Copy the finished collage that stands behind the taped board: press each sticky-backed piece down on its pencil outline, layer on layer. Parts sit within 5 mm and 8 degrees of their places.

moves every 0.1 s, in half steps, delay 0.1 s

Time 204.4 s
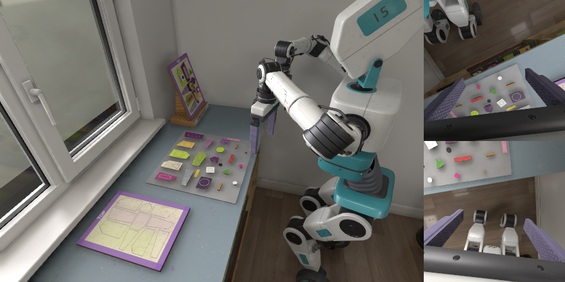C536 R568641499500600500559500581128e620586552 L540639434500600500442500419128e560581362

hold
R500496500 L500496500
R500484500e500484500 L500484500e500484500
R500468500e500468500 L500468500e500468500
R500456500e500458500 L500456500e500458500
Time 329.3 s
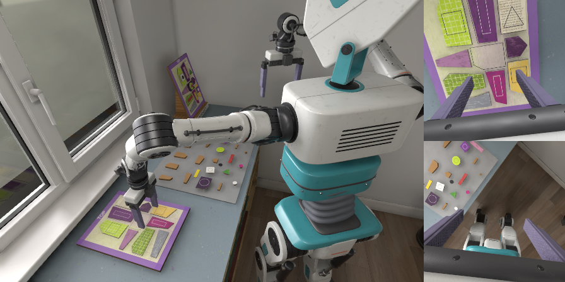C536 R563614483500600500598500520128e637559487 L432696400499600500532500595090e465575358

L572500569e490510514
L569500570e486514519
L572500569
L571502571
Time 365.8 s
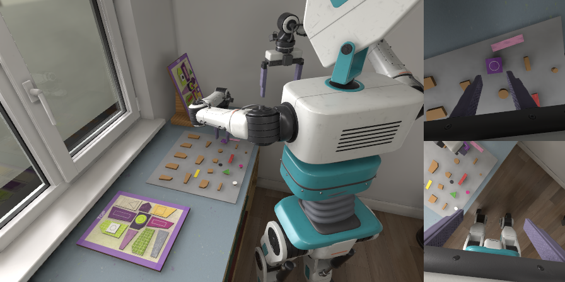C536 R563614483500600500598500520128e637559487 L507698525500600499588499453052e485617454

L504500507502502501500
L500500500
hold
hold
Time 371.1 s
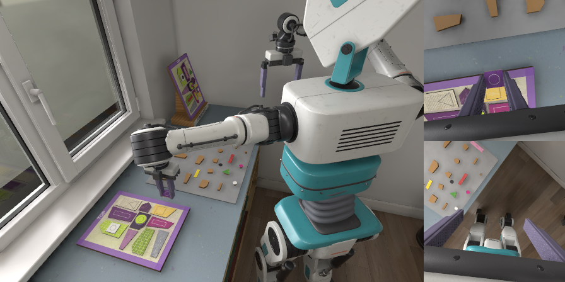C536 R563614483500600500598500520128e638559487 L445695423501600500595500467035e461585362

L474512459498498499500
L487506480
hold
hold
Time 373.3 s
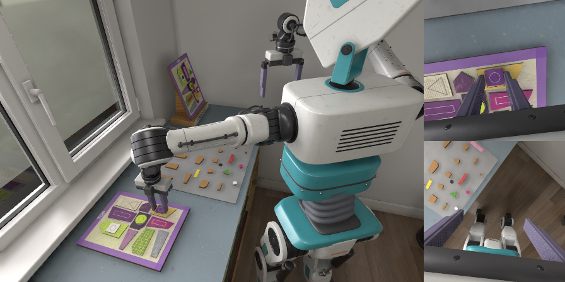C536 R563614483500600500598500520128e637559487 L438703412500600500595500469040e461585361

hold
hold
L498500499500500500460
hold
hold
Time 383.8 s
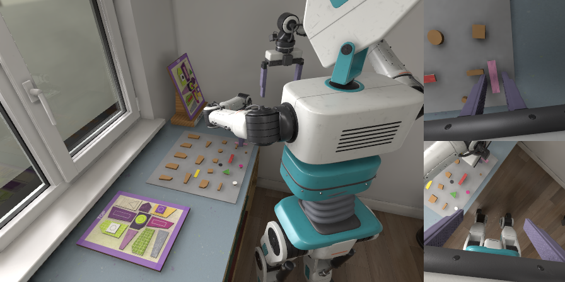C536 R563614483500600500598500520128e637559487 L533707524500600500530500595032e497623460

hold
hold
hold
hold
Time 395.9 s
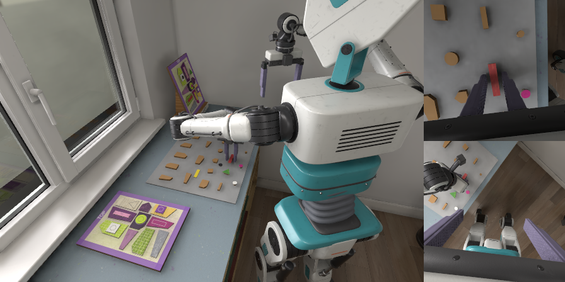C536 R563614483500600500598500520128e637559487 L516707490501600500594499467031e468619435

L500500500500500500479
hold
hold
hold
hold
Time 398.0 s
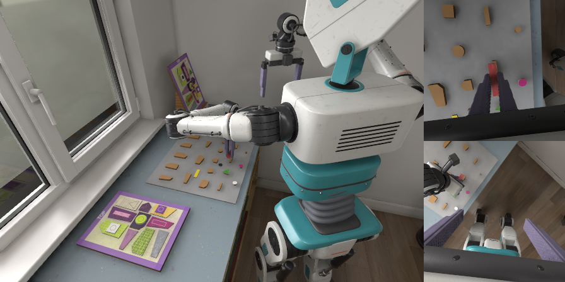C536 R563614483500600500598500520128e637559487 L513697487500600500594500467014e464615431

L436476419
L433478416498498501500
L433480416
L433482416498498499500
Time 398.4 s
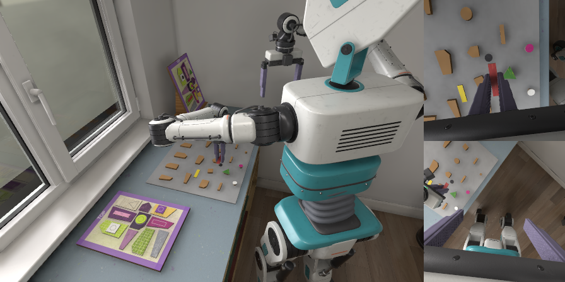C536 R563614483500600500598500520128e638559487 L499691469500600501595500468014e455608410

L433484414
L433486414500498500500
L431490415
L431494415
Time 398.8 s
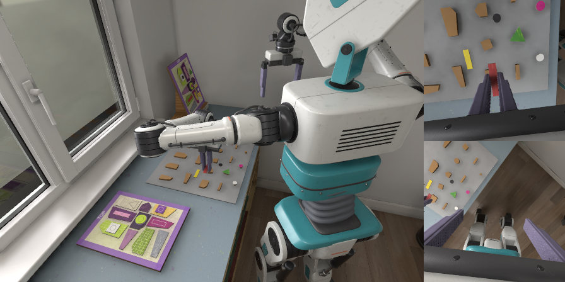C536 R563614483500600500598500520128e638559487 L484688450500600501595500470014e453598385

L432498413498498499500e530460405
L432502413e536468413
L431506415499498502500
L433508414499498502500
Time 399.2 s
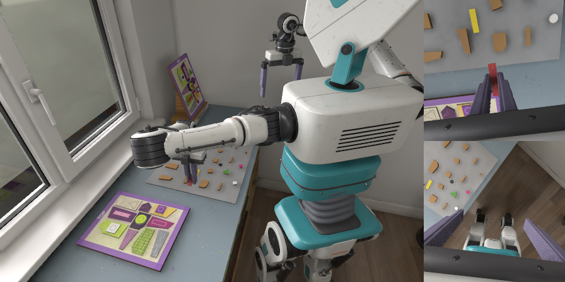C536 R563614483500600500598500520128e638559487 L469687431501600500596499471014e460588363

L433512416
L431516415500498500500
L431518415e529484465
L433520416e526492468
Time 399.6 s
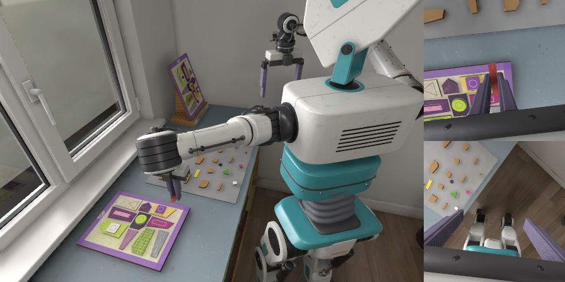C536 R563614483500600500598500520128e638559487 L456689415500600501596500472014e468580351

L435522416499498502500e519498478
L434524418e513504485
L436524421498498499500e508510488
L442524427
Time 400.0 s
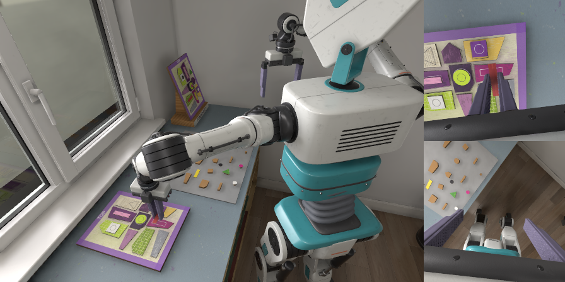C536 R563614483500600500598500520128e638559487 L441694396500600501596500473014e472580345

L456520443
L469512462499500502500
L485506481
hold
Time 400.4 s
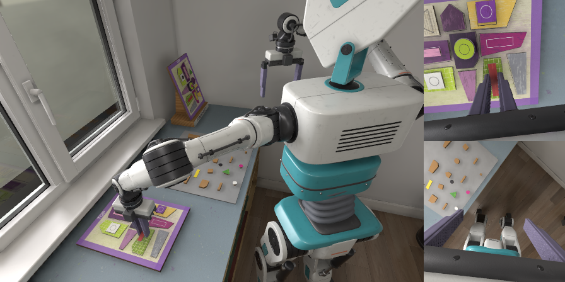C536 R563614483500600500598500520128e638559487 L429699381501600500597499474014e473583344

hold
hold
L499512502
L501524502
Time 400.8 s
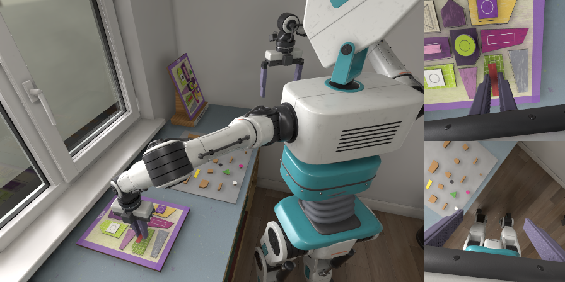C536 R563614483500600500598500520128e637559487 L428699380500600500597500474014e473583344

L501522504500502500500
L499514502
L498508499
L500506500500500500510
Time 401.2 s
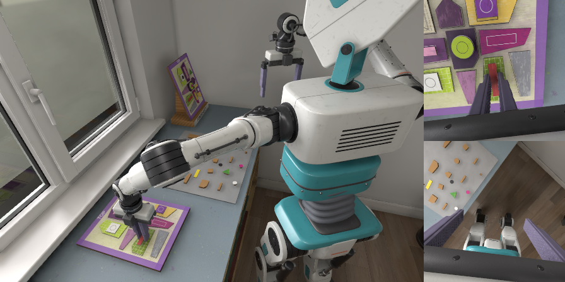C536 R563614483500600500598500520128e637559487 L428703380500600500596500473014e471584346

L500502500500500500506
hold
hold
hold
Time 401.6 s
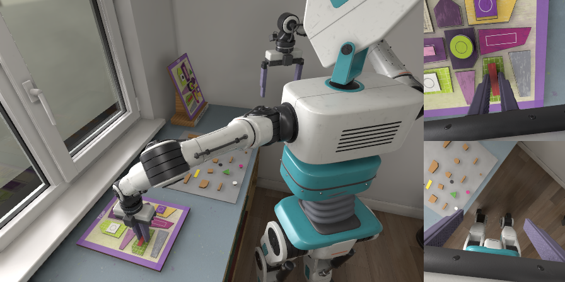C536 R564614483500600500598500520128e637559487 L428704380500600500596500473024e471585346

hold
hold
hold
hold
L500492500
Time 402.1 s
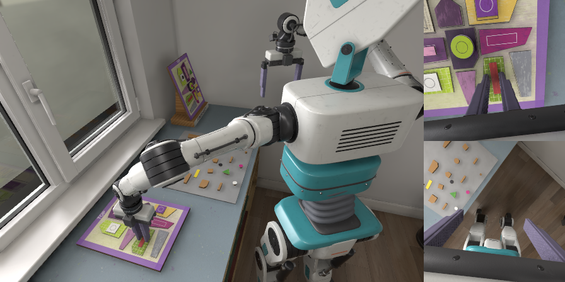C536 R563614483500600500598500520128e637559487 L428704380500600500596500473020e470585346

L500484500
L501486498
L499494496
hold
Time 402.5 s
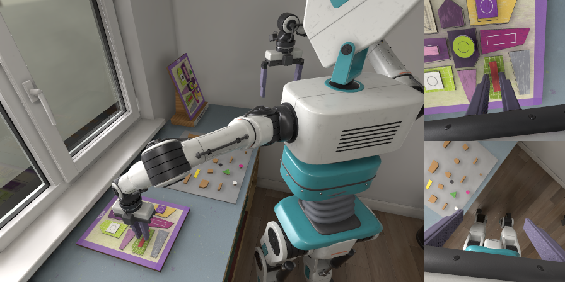C536 R563614483500600500598500520128e637559487 L428701380500600500596500473020e471583345

hold
hold
L500500500500500500480
hold
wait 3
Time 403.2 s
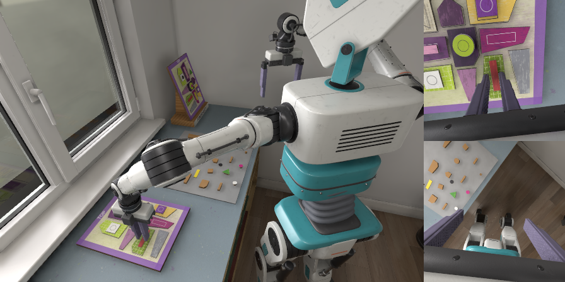C536 R563614483500600500598500520128e637559487 L428701380500600500596500473017e472583345

hold
L500504500
L500508500
L500514500
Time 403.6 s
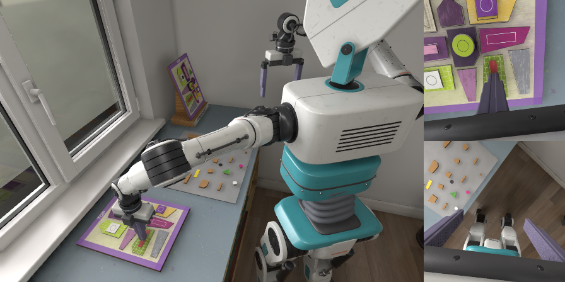C536 R563614483500600500598500520128e637559487 L428702380500600500596500473000e471584345

L500518500e498514499
L499516502e498514499
Le494504507
hold
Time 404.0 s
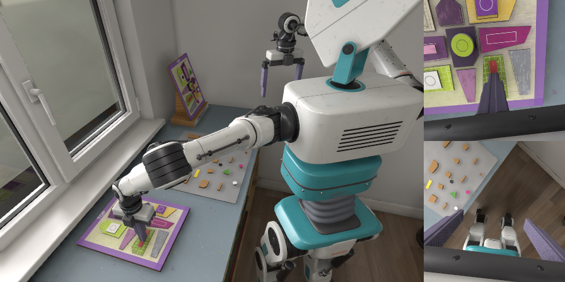C536 R564614483499600500598500520128e637559487 L428703379500600500596500474000e471585345

hold
hold
L500498500
L501482504500500500531
L508470517
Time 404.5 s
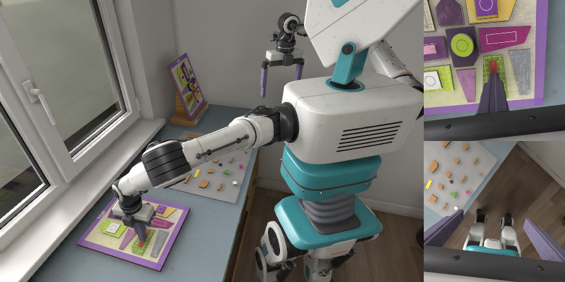C536 R564614483500600500598500520128e638559487 L428703380500600500596500473000e471584346

L518470532
L529480556e496492507
L538488578e487500515
L543492588
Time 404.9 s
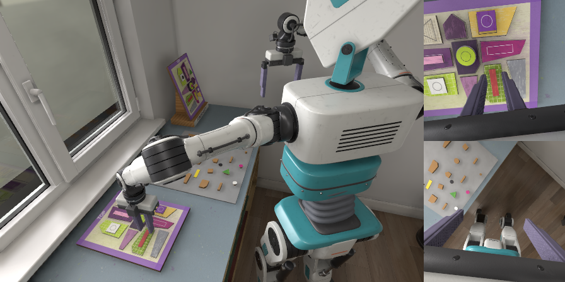C536 R563614483500600500598500520128e637559487 L432697387500600500596500474031e472581346

L546494591500502500500
L548496591
L548496591
L546498591e472526540
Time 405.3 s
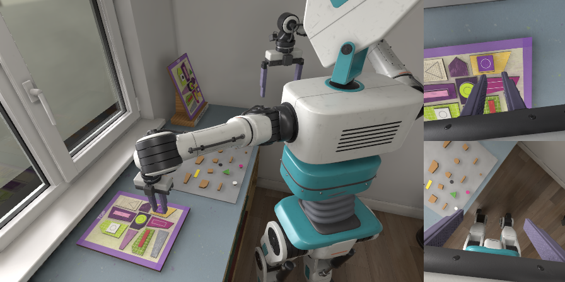C536 R563614483500600500598500520128e637559487 L442696407500600500596500473031e466582353

L546500591
L546500593
L546502593501502498500
L546504591
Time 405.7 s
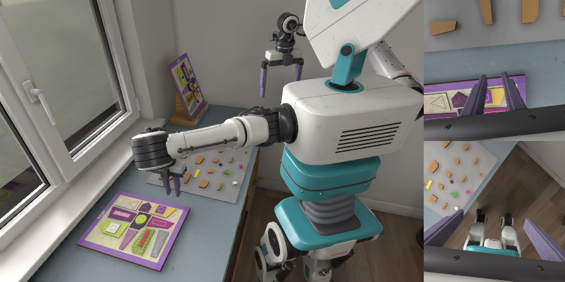C536 R563614483500600500598500520128e637559487 L452695427500600500596500473031e459589364

L546506591
L546506593502500501500
L546506591
L544508586
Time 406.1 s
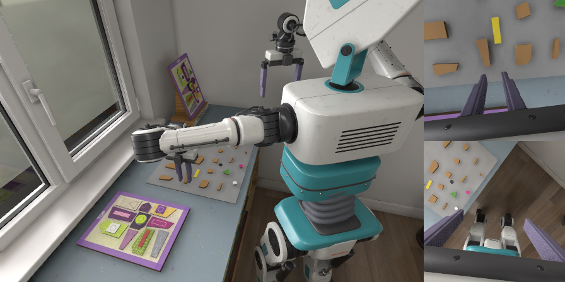C536 R563614483500600500598500520128e637559487 L463696448500600500596500472031e454597381

L540508578500502500500e497524582
L532506561
L521504542
L511502520
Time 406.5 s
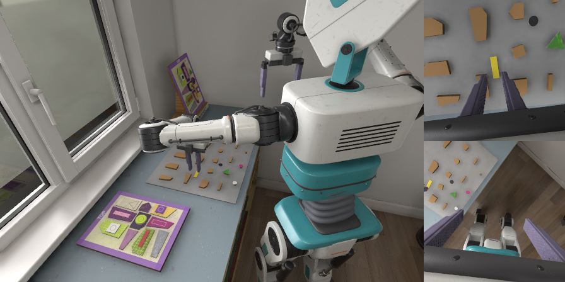C536 R563614483500600500598500520128e637559487 L472698465500600499596500471031e453602398

hold
hold
hold
hold
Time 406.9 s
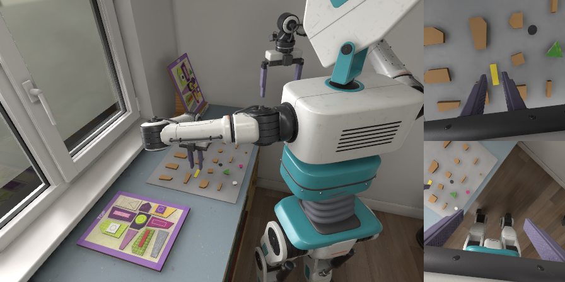C536 R563614483500600500598500520128e637559487 L473698468500600500596500471031e453603401

L500514500
L500526500
L500528500
L500524500
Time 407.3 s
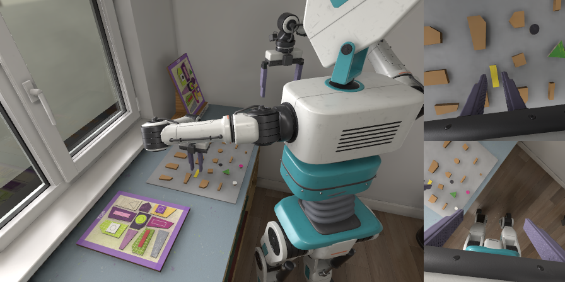C536 R563614483500600500598500520128e637559487 L473702468500600500596500471031e453604401

L500522500
L500520500
L500512500
L500506500
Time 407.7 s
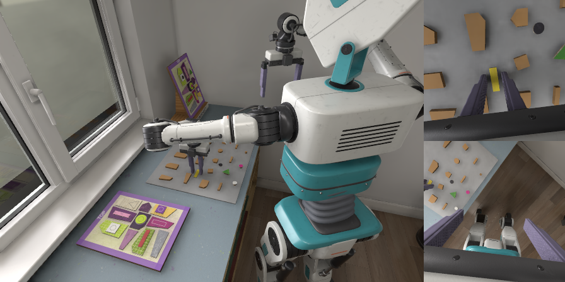C536 R563614483500600500598500520128e638559487 L473706468500600500596500471031e454606403

hold
hold
L500500500500500500479
hold
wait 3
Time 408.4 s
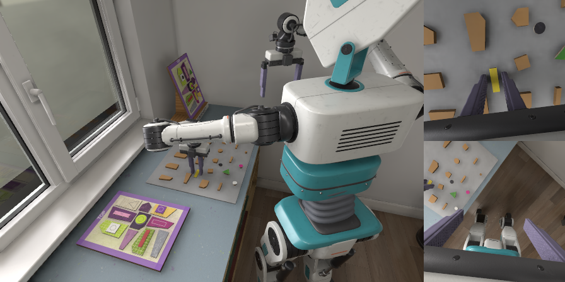C536 R563614483500600500598500520128e637559487 L473707468500600500596500471031e454606403

hold
hold
L500500500500500500496
L500500500500500500505
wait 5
L500480500500500500506
L500460500
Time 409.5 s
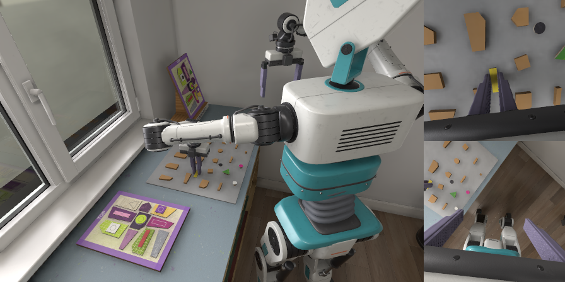C536 R563614483500600500598500520128e637559487 L473707468500600500596500471014e454606403

L500466500
L499480498500498500500
L493480488500490500500
L487470473500478500500
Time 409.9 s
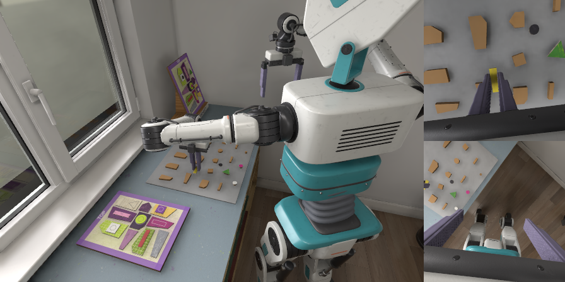C536 R563614483500600500598500520128e637559487 L473700467500600500596500473014e453604401

L479464452500466500500
L467462434500456500500
L462464422500450500500
L460470417498448499500
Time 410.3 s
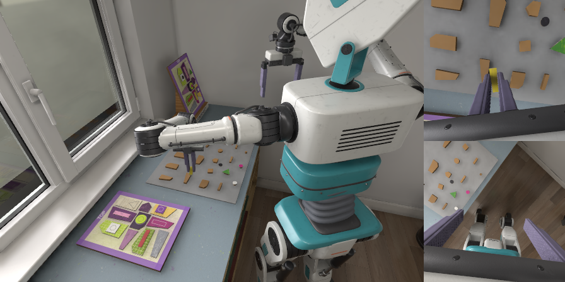C536 R563614483500600500598500520128e638559487 L467691455500600501600500501014e453599388

L458478415498448499500
L459484413498448499500e525472414
L459492413500450500500
L458500415500450500500
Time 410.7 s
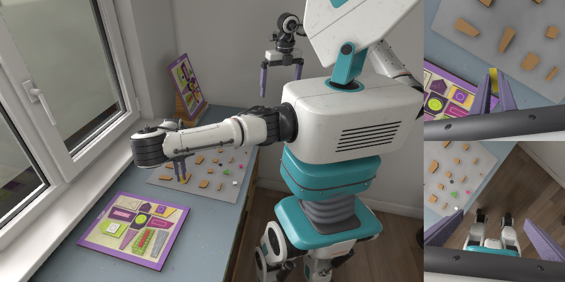C536 R563614483500600500598500520128e638559487 L459687438500600500593500536014e457591369

L457510412498448499500
L456520414498448499500
L458528415500450500500e530486455
L460530417500450500500
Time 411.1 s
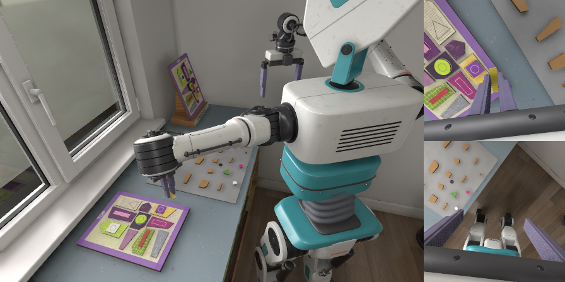C536 R563614483500600500598500520128e638559487 L448690417500600500568500573014e464585355

L462532424500452500500
L466534430499456502500
L474528447499464502500
L482518463500476500500
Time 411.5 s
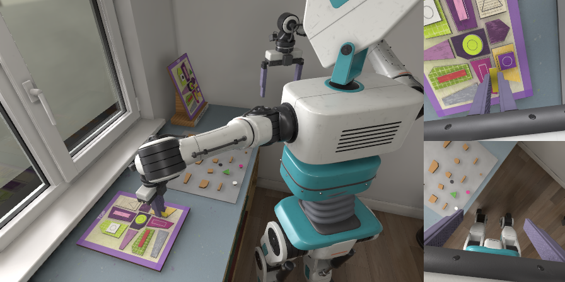C536 R563614483500600500598500520128e638559487 L440697400500600501538499592014e469583349

L490508483498488499500
L497502495
hold
hold
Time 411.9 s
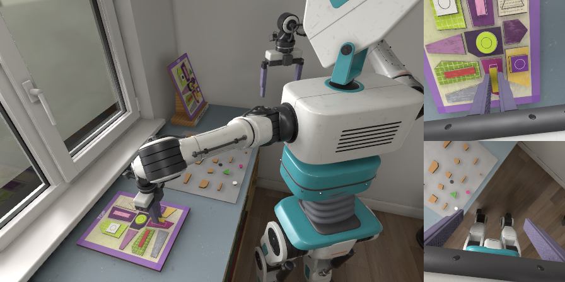C536 R563614483500600500598500520128e638559487 L438699397500600500530500595014e469583348

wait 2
L499514502e498508499
L498526501
L498522501500502500500
L498514499
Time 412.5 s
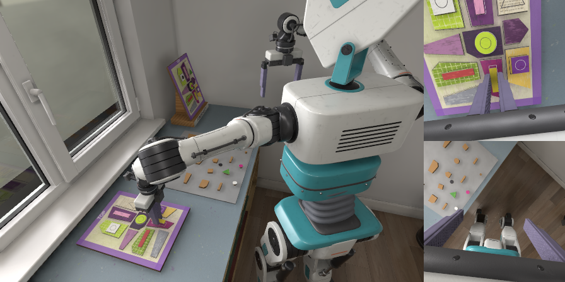C536 R563614483500600500598500520128e637559487 L438702397500600500531500595014e468585349

L500508500
L500504500500500500510
L500502500500500500506
hold
